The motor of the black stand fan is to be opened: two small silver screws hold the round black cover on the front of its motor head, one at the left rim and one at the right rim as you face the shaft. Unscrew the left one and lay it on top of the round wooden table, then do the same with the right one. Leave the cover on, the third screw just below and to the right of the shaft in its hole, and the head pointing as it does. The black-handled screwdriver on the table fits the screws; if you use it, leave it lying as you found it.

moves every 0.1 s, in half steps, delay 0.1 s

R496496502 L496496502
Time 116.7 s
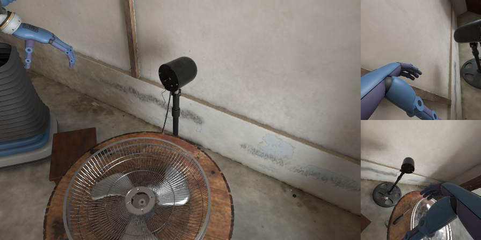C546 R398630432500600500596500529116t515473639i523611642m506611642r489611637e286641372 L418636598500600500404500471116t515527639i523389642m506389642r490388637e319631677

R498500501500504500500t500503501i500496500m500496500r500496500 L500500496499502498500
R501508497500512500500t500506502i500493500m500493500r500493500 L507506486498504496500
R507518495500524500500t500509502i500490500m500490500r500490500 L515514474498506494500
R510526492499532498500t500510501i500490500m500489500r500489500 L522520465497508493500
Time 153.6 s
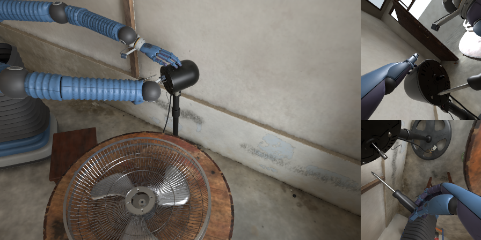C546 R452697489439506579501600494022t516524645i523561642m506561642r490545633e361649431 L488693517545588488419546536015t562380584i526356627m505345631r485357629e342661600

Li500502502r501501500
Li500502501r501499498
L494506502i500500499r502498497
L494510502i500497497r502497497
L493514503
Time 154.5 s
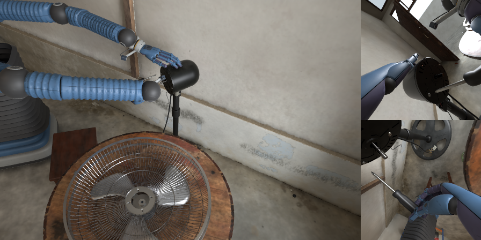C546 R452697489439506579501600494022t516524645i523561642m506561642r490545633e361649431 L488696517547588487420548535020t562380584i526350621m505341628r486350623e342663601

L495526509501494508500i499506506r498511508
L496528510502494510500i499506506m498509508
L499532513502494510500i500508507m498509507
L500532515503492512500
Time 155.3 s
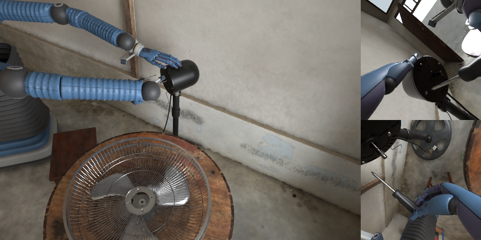C546 R452697488439506579501600494022t516524645i523561642m506561642r490545633e361649432 L489699517552585487422553533025t562380584i527345617m506336624r486345620e342665604

L501532523502488521500
L502534521502488521500r497517513
L504534520
L504534520
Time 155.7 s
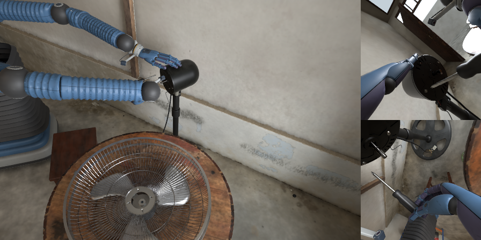C546 R452697488439506579501600494022t516524645i523561642m506561642r490545633e361649432 L488700518553584488422553532027t562380584i528343615m507334622r487343618e342665605

L501534519
L501534519
L503534518
L503534518
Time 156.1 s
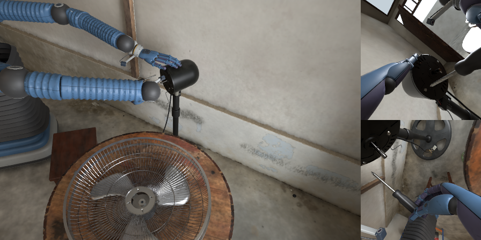C546 R452697488439506579501600494022t516524645i523561642m506561642r490545633e361649432 L489700518554584489423554533028t562380584i528341613m506333621r486342617e342666605

hold
R501496502
hold
hold
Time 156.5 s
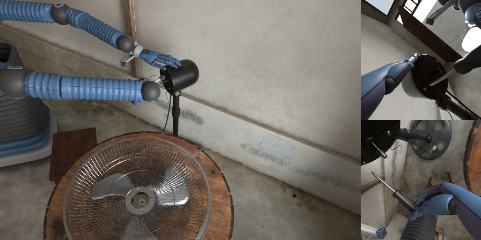C546 R452697488440506579501600493022t516524645i523561642m506561642r490545633e361649432 L489700518554583489423554534029t562380584i527340612m506332620r486342616e342666605

R499498507502502499500 L503532518
R500500511504506498500 L503534518
R500504515506508498500
R499508518506510500500 L503534518
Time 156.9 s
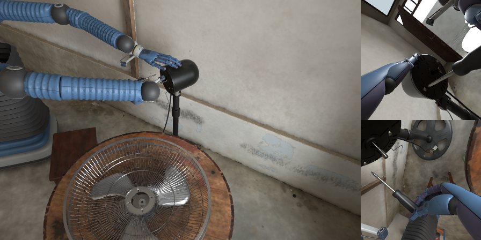C546 R452697490441505581502600495022t516524645i523561642m506561642r490545633e361650431 L488701518554583489423554534029t562380584i527340612m505332620r485341616e342666605

R500510522508512499500
R502510521508512499500
R501508519508512499500 L503534518
R501506517506510498500
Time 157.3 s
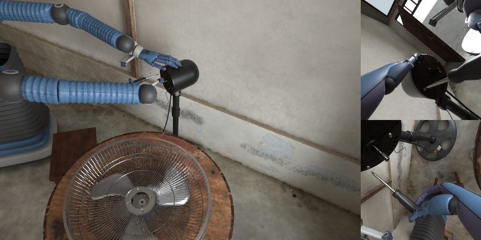C546 R453699494447501585503600500022t516524645i523561642m506561642r490545633e359651427 L488701518554583489423554534029t562380584i526340612m505332619r485341615e342666605

R499502513504508498500
R500500511
R500500506502504499500
hold
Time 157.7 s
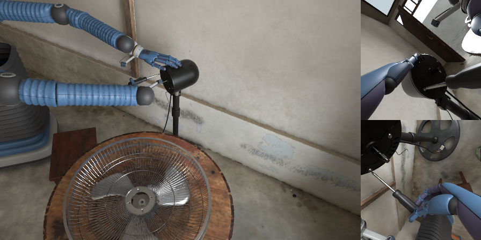C546 R453701497452499588503600503022t516524645i523561642m506561642r490545633e357652424 L488701518554583489423554534030t562380584i526340611m505331619r485341615e342666605

L503536518
hold
hold
R500498500
hold
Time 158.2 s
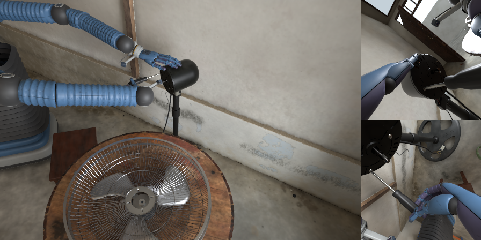C546 R453701497453498588504600504022t516524645i523561642m506561642r490545633e357652424 L488701518554583489423554534030t562380584i526339611m505331619r485340615e342666605

R503500501
hold
R501500502
hold
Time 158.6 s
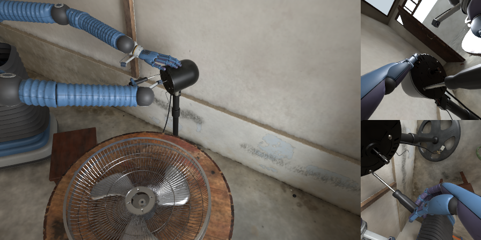C546 R454701497453498588504600504022t516524645i523561642m506561642r490545633e357652424 L488701518554583489423554534030t562380584i526339611m505331619r485340615e342667605

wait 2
R501498502
hold
R502498504
hold
R503498503
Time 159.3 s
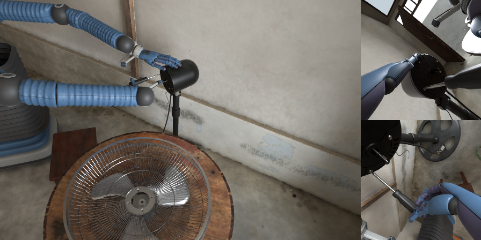C546 R454701497453499588504600504022t516524645i523561642m506561642r490545633e357652424 L488701518554583489423554534030t562380584i526339611m505331619r485340615e342666605

R501498502 Le495508440
hold
hold
hold
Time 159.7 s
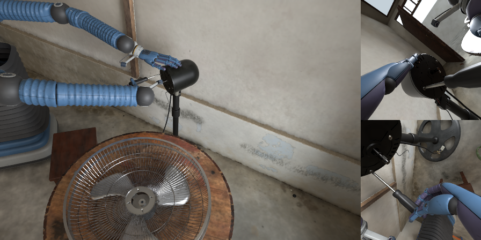C546 R454701497453498588504600504022t516524645i523561642m506561642r490545633e357652425 L488701518554583489423554534030t562380584i526339610m504331618r484340614e342665605

hold
hold
L502534516
L501536517
R503498503 L500538515
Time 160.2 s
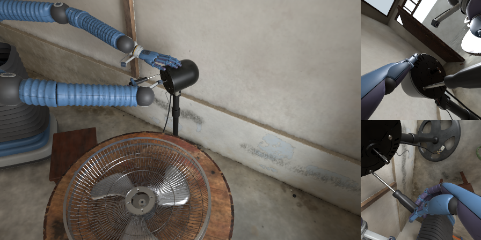C546 R454701497453499588504600504022t515524645i523561642m506561642r490545633e357652425 L488701518554583489423554534031t562380584i526339610m504330618r484340614e342665605

L499538513
L497540514
R504498505 L497540514
hold
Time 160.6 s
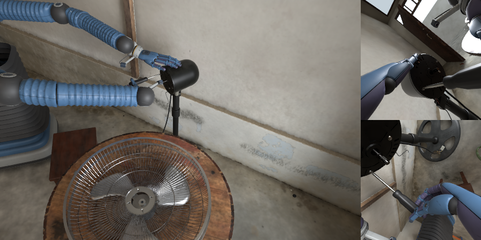C546 R454701497453498588504600504022t515524645i523561642m506561642r490545633e358652425 L488702517554584489423554533031t562380584i525338609m504329617r484339613e342665605

hold
hold
L495540515
R504498505 L493542516
R507496506 L493544516
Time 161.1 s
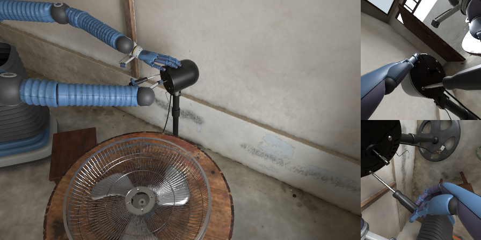C546 R454701497453498588504600504022t514524645i523561642m506561642r490545633e358652425 L488702517554584489422554532032t562380584i526338609m504329617r484339613e342665605

L492544516
R506496508 L490546517
R506496508 L490546517
R506496508r500502503
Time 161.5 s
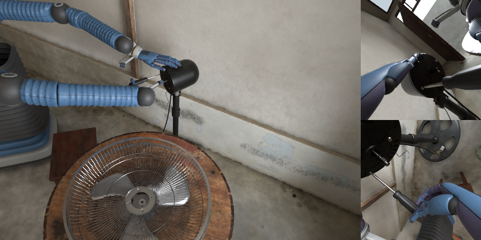C546 R455701497453499588503600504021t513524645i522561642m506561642r490545633e358652425 L487702517552584489421553531033t562380584i526336607m505327615r484337611e342665606

hold
Rr501502503
Rr501503503
Rr501504503
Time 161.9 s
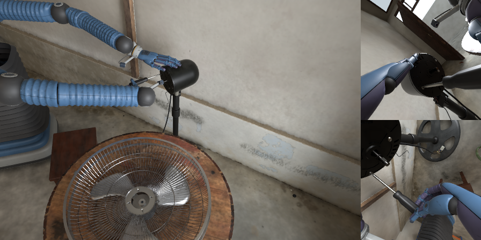C546 R454701497453499588503600503021t513524645i523561642m506561642r490546636e358652426 L487702518552585490421552532034t562380584i526336607m505327614r484337611e342665606

Rr500504502
hold
R508496510 L493546514
L491548510
R509494511 L489550509
R511494511 L488550507
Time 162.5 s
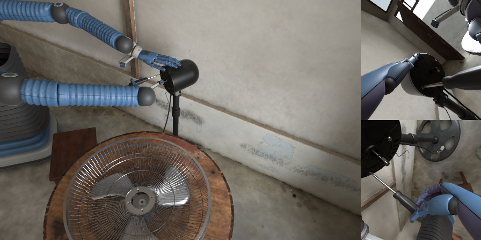C546 R454701497453499588503600503021t513525645i523561642m506561643r490547636e358652426 L487702517552585490421552531034t562380584i526336606m505326614r484336610e342665605

hold
Rr500500499 L490550508
Rr500500498
hold
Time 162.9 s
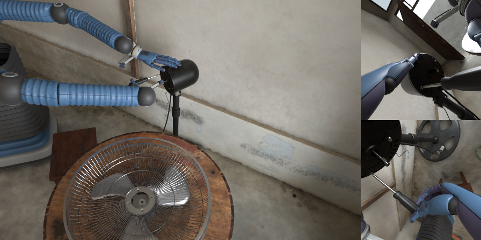C546 R455701497453499588503600503021t513525645i522561642m506561643r490547636e359652426 L487702517552585490420552531035t562380584i525335606m504326613r483336609e342665605

hold
R509494511494500496500
R509492511488500492500r501499501
R508488514485502489500
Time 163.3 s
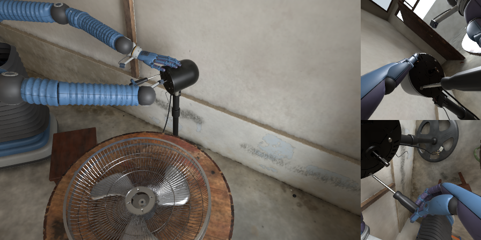C546 R455702497453502588504600500021t512525645i523561642m506561643r489547635e359652426 L487702517552585490420552530035t562380584i525335606m504326613r483336609e342665605

R509488511484502487500 L489548511
R509490511484502487500
R509492511483502490500
R509490511483502490500
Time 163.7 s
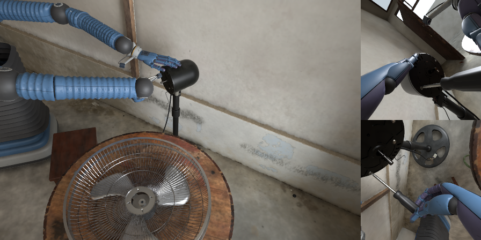C546 R455701497454516587512599489021t512525645i523561642m506561643r490547635e357646425 L486702517552585490420552530035t562380584i525335605m504325613r483336609e342665605

R509490511485502489500r500500501
hold
R508494510496502495500
Rr501501500
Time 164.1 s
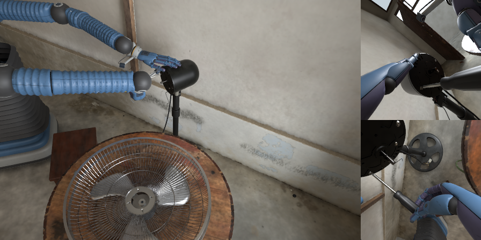C546 R455701497455525586516597480021t512525645i523561642m506561643r489547636e356642425 L486702517552585490420552531035t562380584i525335605m504325613r483336609e342665605

hold
hold
R509492511496502495500
R509490511488502492500
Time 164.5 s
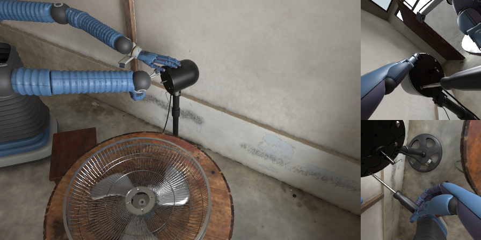C546 R455701497456527586517596479021t512525645i523561642m506561643r490547635e355641424 L486702517552585490420552530035t562380584i525335605m504325613r483336609e342665605

R510488513485502489500r500499500
R510490513484502487500
R510492513484502487500
R509492511485500489500
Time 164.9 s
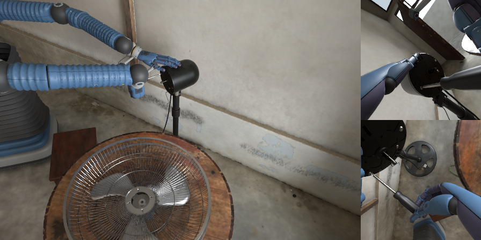C546 R455701497459539582523592468021t512525645i523561642m506561643r489547635e354637424 L486702517552585490420552530035t562380584i525335605m504325613r483336609e342665605

R509492511491500493500
hold
hold
R506494508 L495548513
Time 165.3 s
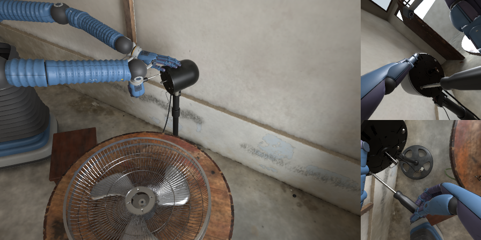C546 R455701497460545580526589463021t512525645i523561642m506561643r489547635e353634425 L486702517552585490420552531035t562380584i525335605m504325613r483336609e342665605

R502494506 L499548513
R499496503r501500500 L501548517
R496498502r501501500 L503548518
R496500500 L506546519
